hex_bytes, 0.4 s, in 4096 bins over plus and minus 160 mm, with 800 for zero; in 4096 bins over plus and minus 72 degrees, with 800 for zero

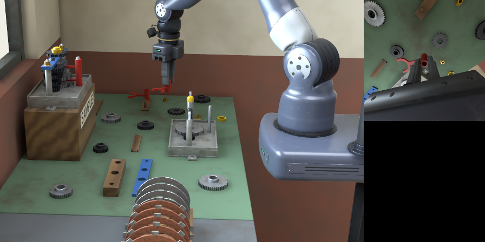R -33 541 1757, 0 100 0, 52 0 85, 17. Camera 669, 1 36 93, 100 -2 0

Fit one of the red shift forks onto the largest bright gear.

4456885ED7F8805A7EEF1
